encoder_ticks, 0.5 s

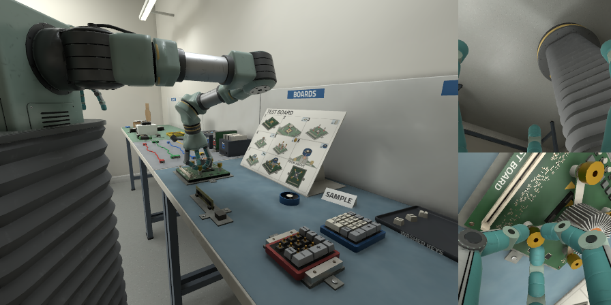R joints 92 66 -113 125 -143 81 -89, 439 -345 53, 28 -7 -96, 63 -73 24, 17, tips 0 -15 144, 14 8 145, -14 12 146. L joints 108 27 -87 106 -112 118 -50, 444 90 283, 0 0 -100, 0 -100 0, 142, tips 0 82 147, 71 -41 147, -71 -41 147. Torso joints 377. Base. Camera -410 -476 300, 97 1 -22, 1 -100 -1
3093,2803,760,3469,419,2968,1039,17,0,-15,144,14,8,145,-14,12,146,3274,2358,1053,3252,777,3391,1480,142,0,82,147,71,-41,147,-71,-41,147,377,0,0,2048

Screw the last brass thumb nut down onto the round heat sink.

3212,2769,599,3465,450,2890,341,3,0,-14,143,8,4,143,-12,11,145,3273,2357,1053,3251,776,3390,1480,142,0,82,147,71,-41,147,-71,-41,147,377,0,0,2048
